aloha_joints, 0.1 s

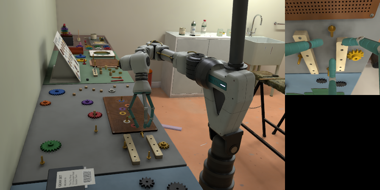R joints 92 87 -84 138 -77 68 87, 333 -167 59, 6 43 -90, -79 57 22, 43, tips 0 -28 199, 25 14 199, -24 14 200. Torso joints 244. Base. Camera 741 794 625, -35 -86 -37, -93 36 6
[1.600, 1.511, -1.472, 2.407, -1.347, 1.188, 1.522, 0.25, 0.000, -0.028, 0.199, 0.025, 0.014, 0.199, -0.024, 0.014, 0.200, 0.244, 0.000, 0.000, 0.000]

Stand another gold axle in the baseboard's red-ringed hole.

[1.574, 1.512, -1.489, 2.405, -1.378, 1.161, 1.513, 0.25, 0.000, -0.028, 0.200, 0.025, 0.014, 0.199, -0.025, 0.014, 0.200, 0.244, 0.000, 0.000, 0.000]
